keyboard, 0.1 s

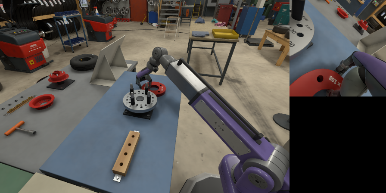R -10 475 756, 11 99 -2, -98 11 19, 35, tips 16 15 123, 24 65 123, 9 65 123, -8 29 70, -17 30 61. Camera 492, -1 59 81, 100 1 0

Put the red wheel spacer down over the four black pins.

> r2 x15 ring 0 0 -1 little 0 0 -2
